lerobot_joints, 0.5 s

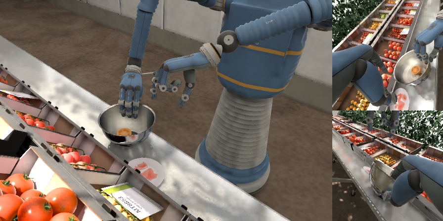R joints 112 21 -9 95 -58 65 14, 785 -357 925, 51 30 -81, 70 41 59, 1, tips 26 60 197, 36 88 200, 7 86 198, -22 92 193. L joints 115 9 54 79 -93 -15 21, 839 -130 1134, 37 -9 -93, -48 83 -27, 54, tips 26 -20 198, 27 -129 200, 11 -70 119, -18 -65 106. Torso joints 342. Camera 1615 334 1731, -69 -42 -59, -53 84 3
{"right_j1.pos": 112.3, "right_j2.pos": 21.1, "right_j3.pos": -9.3, "right_j4.pos": 94.9, "right_j5.pos": -58.2, "right_j6.pos": 65.1, "right_j7.pos": 14.0, "right_grip.pos": 1, "right_thumb_x.pos": 26.3, "right_thumb_y.pos": 60.3, "right_thumb_z.pos": 197.4, "right_index_x.pos": 35.9, "right_index_y.pos": 88.1, "right_index_z.pos": 200.0, "right_middle_x.pos": 7.0, "right_middle_y.pos": 86.1, "right_middle_z.pos": 198.3, "right_ring_x.pos": -21.9, "right_ring_y.pos": 92.3, "right_ring_z.pos": 193.2, "left_j1.pos": 115.0, "left_j2.pos": 9.4, "left_j3.pos": 54.5, "left_j4.pos": 79.1, "left_j5.pos": -92.5, "left_j6.pos": -15.2, "left_j7.pos": 21.3, "left_grip.pos": 35, "left_thumb_x.pos": 26.5, "left_thumb_y.pos": -20.0, "left_thumb_z.pos": 198.0, "left_index_x.pos": 26.5, "left_index_y.pos": -129.2, "left_index_z.pos": 200.0, "left_middle_x.pos": 10.9, "left_middle_y.pos": -70.1, "left_middle_z.pos": 119.4, "left_ring_x.pos": -18.3, "left_ring_y.pos": -64.7, "left_ring_z.pos": 106.1, "t1.pos": 341.8}

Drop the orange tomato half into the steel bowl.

{"right_j1.pos": 112.2, "right_j2.pos": 21.2, "right_j3.pos": -9.3, "right_j4.pos": 94.9, "right_j5.pos": -58.1, "right_j6.pos": 65.2, "right_j7.pos": 13.9, "right_grip.pos": 30, "right_thumb_x.pos": 26.2, "right_thumb_y.pos": 36.7, "right_thumb_z.pos": 198.4, "right_index_x.pos": 37.0, "right_index_y.pos": 110.8, "right_index_z.pos": 199.7, "right_middle_x.pos": 7.0, "right_middle_y.pos": 111.6, "right_middle_z.pos": 199.2, "right_ring_x.pos": -22.0, "right_ring_y.pos": 112.1, "right_ring_z.pos": 193.2, "left_j1.pos": 115.0, "left_j2.pos": 9.4, "left_j3.pos": 54.5, "left_j4.pos": 79.1, "left_j5.pos": -92.6, "left_j6.pos": -15.2, "left_j7.pos": 21.4, "left_grip.pos": 35, "left_thumb_x.pos": 26.5, "left_thumb_y.pos": -20.1, "left_thumb_z.pos": 198.0, "left_index_x.pos": 26.6, "left_index_y.pos": -129.4, "left_index_z.pos": 200.0, "left_middle_x.pos": 10.9, "left_middle_y.pos": -70.2, "left_middle_z.pos": 118.9, "left_ring_x.pos": -18.3, "left_ring_y.pos": -64.9, "left_ring_z.pos": 106.1, "t1.pos": 341.8}
